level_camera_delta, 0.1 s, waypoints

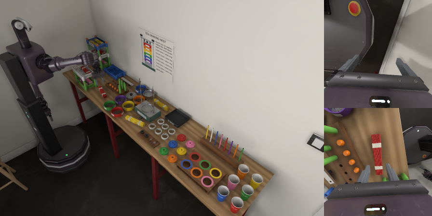R -589 1206 1732, 0 100 0, -88 0 -48, 46. L -1265 1708 1783, 0 100 0, -80 0 60, 110. Base. Camera 2101, 0 66 75, 100 0 0

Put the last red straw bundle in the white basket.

R500511499500502499500 L499500501500500500500 B500500499
